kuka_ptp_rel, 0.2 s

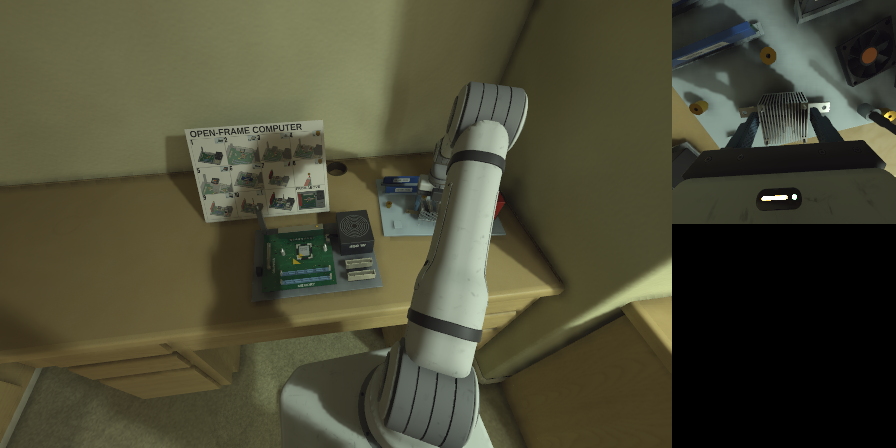R joints 28 54 85 0 41 -6, 601 -293 50, -1 0 -100, -38 -93 0, 73. Torso joints 514. Camera -1 136 778, 63 -12 -77, -19 -98 0

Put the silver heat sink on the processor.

PTP_REL {A1 -0.01, A2 0.10, A3 -0.13, A4 0.00, A5 0.05, A6 0.02}
GRIP(33.3)
